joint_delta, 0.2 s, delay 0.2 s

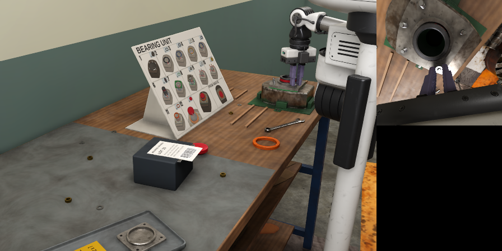R joints 90 98 -81 97 -81 98 31, 629 -344 946, 0 0 -100, -41 -91 0, 14. Torso joints 578. Base. Camera -245 845 1360, 72 -58 -38, -63 -78 0

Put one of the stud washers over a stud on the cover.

R501496495503495495501497 B500500500
